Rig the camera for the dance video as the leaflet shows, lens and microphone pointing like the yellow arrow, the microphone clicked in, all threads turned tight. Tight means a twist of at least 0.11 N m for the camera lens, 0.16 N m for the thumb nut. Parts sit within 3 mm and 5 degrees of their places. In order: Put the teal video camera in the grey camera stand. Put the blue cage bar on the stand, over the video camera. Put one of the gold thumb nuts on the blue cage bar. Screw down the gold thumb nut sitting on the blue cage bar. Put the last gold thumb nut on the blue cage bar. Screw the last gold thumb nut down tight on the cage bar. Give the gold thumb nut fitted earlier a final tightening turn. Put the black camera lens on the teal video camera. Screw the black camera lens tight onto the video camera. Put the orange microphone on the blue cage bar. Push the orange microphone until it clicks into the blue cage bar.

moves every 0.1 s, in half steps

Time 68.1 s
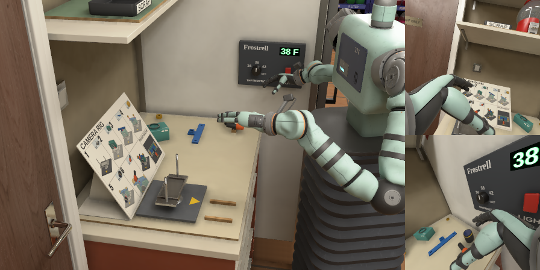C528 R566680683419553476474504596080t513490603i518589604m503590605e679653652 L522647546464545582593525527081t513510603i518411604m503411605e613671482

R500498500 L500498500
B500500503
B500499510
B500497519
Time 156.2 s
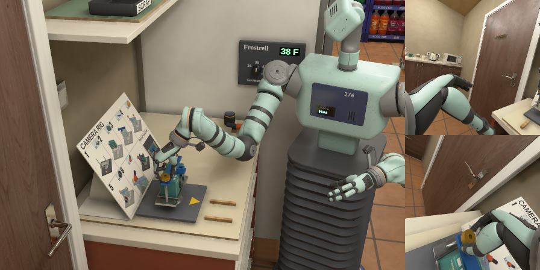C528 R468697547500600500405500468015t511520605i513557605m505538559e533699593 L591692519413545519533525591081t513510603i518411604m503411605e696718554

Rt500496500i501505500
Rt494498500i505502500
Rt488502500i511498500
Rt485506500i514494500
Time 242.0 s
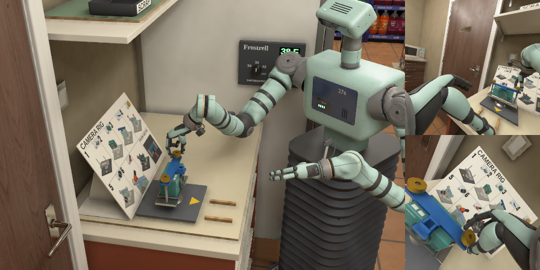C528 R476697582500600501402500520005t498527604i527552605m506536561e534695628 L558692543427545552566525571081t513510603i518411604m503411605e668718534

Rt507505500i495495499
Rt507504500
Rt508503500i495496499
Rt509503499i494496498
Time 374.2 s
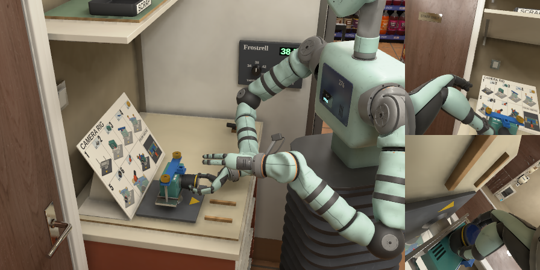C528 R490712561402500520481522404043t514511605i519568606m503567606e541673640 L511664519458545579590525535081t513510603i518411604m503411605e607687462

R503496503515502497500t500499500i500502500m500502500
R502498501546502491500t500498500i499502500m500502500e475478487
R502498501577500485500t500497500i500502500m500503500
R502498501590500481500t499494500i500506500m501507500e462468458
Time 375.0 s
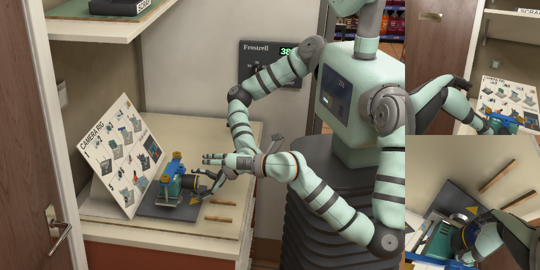C528 R490712561402499519494596474058t513504605i518575606m504574605e531665624 L511664519458545579590525535081t513510603i518411604m503411605e607688462

R502496501593502481500
R502498501593502481500
R502498501593502481500
R502496501592502482500
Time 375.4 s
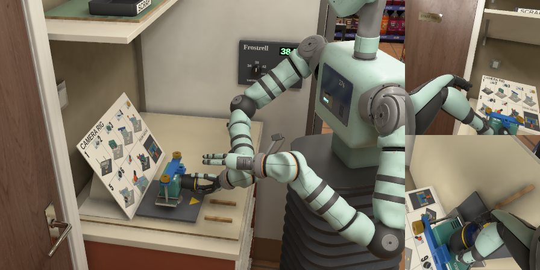C528 R490712561402500520509589544058t513504605i517575606m504574605e534668607 L511664518457545579590525535081t513510603i518411604m503411605e607687462

R504496501586502483500
R504496501553502489500
hold
hold
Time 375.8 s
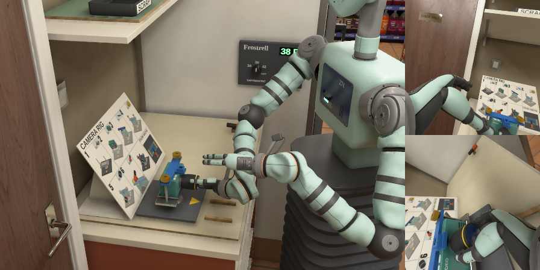C528 R490712561402500520516563576058t513504605i517575606m504574605e539671597 L511664518458544579590525535081t513510603i518411604m503411605e607687462

hold
hold
Rt500502500i500499500m500497500
R502496501496500502500t500508500i500493500m500492500
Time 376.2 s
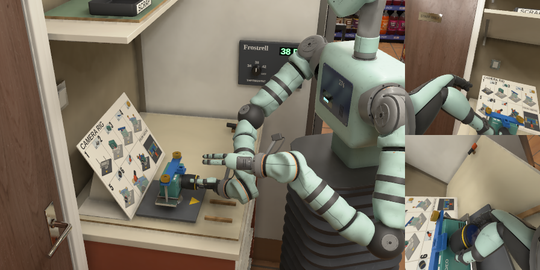C528 R490712561402500520516563576057t513504605i517575606m504574605e539671597 L511664518458544579590525535081t513510603i518411604m503411605e607687462

R503496503493500502500t500511500i500489500m500489500e492494501
R503496503487500503500t500510500i500489500m500495500
R502498501457500509500t500503500i500499500m500501500
R502498501424500518500t500506499i500496499m500497499
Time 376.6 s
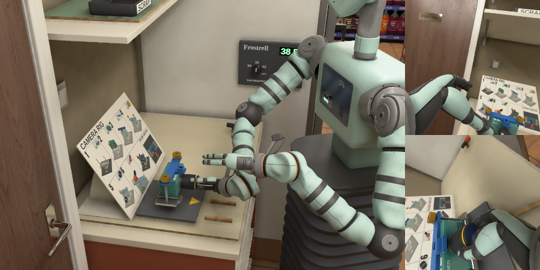C528 R490712561402500521513576564045t513511605i518568606m504568606e537669601 L511664518458544579590525535081t513510603i518411604m503411605e607688462

R500496503408500521500t501514498i500491499m500494499
R500496503407500519500t501521496i499485498m500491498
R502496501407500519500i499486498
R502498501407500519500t502522495i499484497m500490498
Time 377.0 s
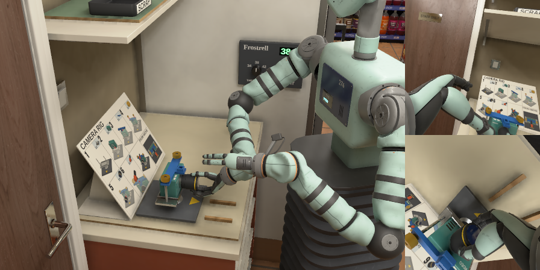C528 R490712561402499521499600499042t513513604i518568606m504568605e532666618 L511664519458544579590525535081t513510603i518411604m503411605e607688462

R502498501407498519500e499492574
R502496501408498521500
R502496501408500521500
R502496501408500521500e527520553
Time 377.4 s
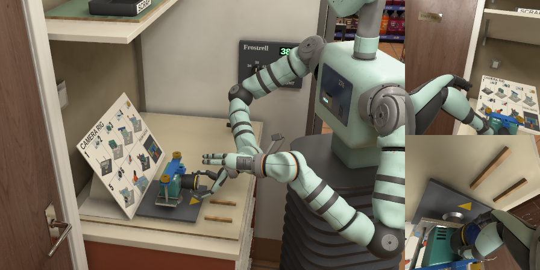C528 R490712561402500522485573434042t514513604i518568605m503567605e534667633 L511664519458545579590525535081t513510603i518411604m503411605e607688462

R502496501407498522500
R502496501414498520500t499521496
R504496501449498512500
R503496500482500506500
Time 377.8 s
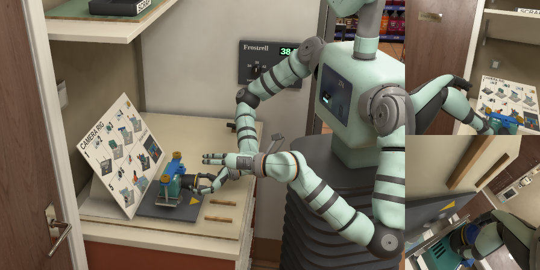C528 R490712561402500520480523405042t515513605i518568605m503567605e541673640 L511664519458545579590525535081t513510603i518411604m503411605e607688462

hold
hold
hold
hold
R503496503503500500500t499511498i499492499m500496499
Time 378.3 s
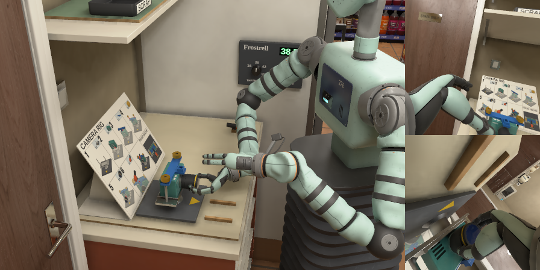C528 R490712561402500521480521404042t515512605i518567605m503567605e542674640 L511664519458545579590525535081t513510603i518411604m503411605e607688462

R503496503506500499500t500499500i500499500m500499500e493492496
R503496500507500498500i500501500m500501500
R503496500515500497500t500498500i500501500m500501500
R503498503546500491500t499499500i500502500m500503500
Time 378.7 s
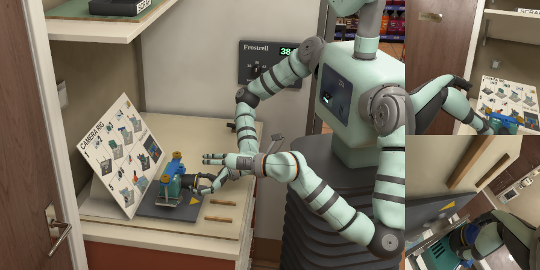C528 R490712561402500521480528406046t516510605i518569605m503568605e540672639 L511664519458545579590525535081t513510603i518411604m503411605e607687462

R500498503575500484500t499498500i500503500m500503500e465468474
R502498501590502481500t499493500i500507500m500507500
R502496501593502481500t498494500m500505500
R500496500592502479500t498496500i500503500m500503500e477484437
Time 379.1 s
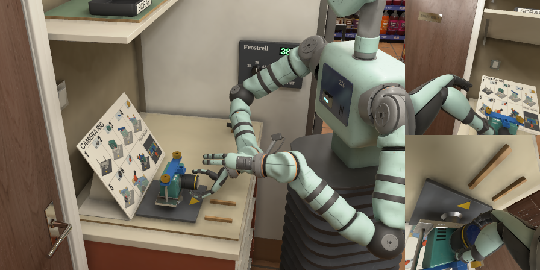C528 R490712561402499521487581442057t514505605i518575605m503574605e533666631 L511664519458545579590525535081t513510603i518411604m503411605e607688462

R503496500592502479500i500499500
R503496500593502481500t499500500
R503496500595502479500
R502496501592502479500
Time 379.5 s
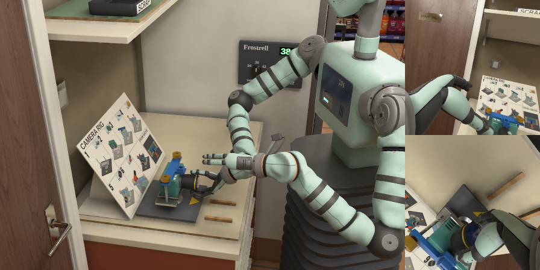C528 R490712561402499520501599510058t513504605i518575605m503574605e532666615 L511664518458545579590525535081t513510603i518411604m503411605e607688462

R502498501592502479500e520512418
R502498501593502481500
R503496503586502483500
R503496503552502491500
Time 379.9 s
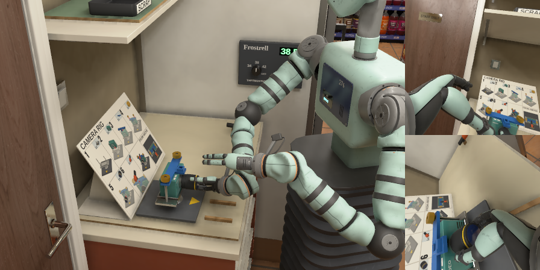C528 R490712561402500521515569571058t513504605i518574605m503574605e538670599 L511664518458545579590525535081t513510603i518411604m503411605e607687462

R503498503517500498500
hold
hold
hold
